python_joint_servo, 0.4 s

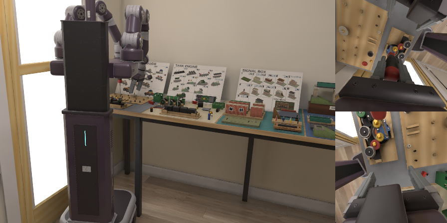R joints 4 20 60 93 78 18 -153, 367 -145 113, 9 29 -95, 96 -30 0, 94. L joints -33 28 35 84 0 35 117, 406 -31 202, -1 1 -100, -99 10 1, 30. Torso joints 830. Base. Camera -1618 -545 507, 96 8 -26, 9 -100 3
right.servo_j([0.070, 0.342, 1.048, 1.615, 1.357, 0.306, -2.677])
right.gripper.move(0.094)
left.servo_j([-0.568, 0.480, 0.603, 1.461, -0.005, 0.608, 2.040])
left.gripper.move(0.030)
torso.move(0.830)
base.move(0.000, 0.000, 0.000)

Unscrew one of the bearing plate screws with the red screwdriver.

right.servo_j([0.070, 0.343, 1.049, 1.614, 1.358, 0.306, -2.678])
left.servo_j([-0.568, 0.485, 0.599, 1.461, -0.006, 0.614, 1.099])
left.gripper.move(0.021)
